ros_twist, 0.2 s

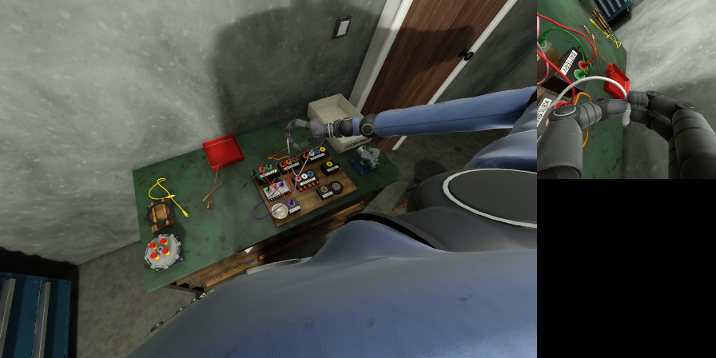R 688 -372 1042, 48 81 -34, 58 0 81, 1, tips 0 -11 157, 15 9 159, -15 15 161. Base. Head -24 58. Camera 118 -38 1742, 48 -21 -85, -40 -92 0

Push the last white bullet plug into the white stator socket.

twist: {linear: {x: -0.202, y: -0.066, z: 0.000}, angular: {x: 0.91, y: 1.06, z: -0.42}}
gripper: {position: 0.000}
thumb: {thumb_x: 0.000, thumb_y: 0.000, thumb_z: 0.000}
index: {index_x: 0.000, index_y: 0.000, index_z: 0.000}
middle: {middle_x: 0.000, middle_y: 0.000, middle_z: 0.000}
cmd_vel: {linear: {x: 0.000, y: 0.000}, angular: {z: 0.00}}
head: {pan: 0.00, tilt: 0.00}
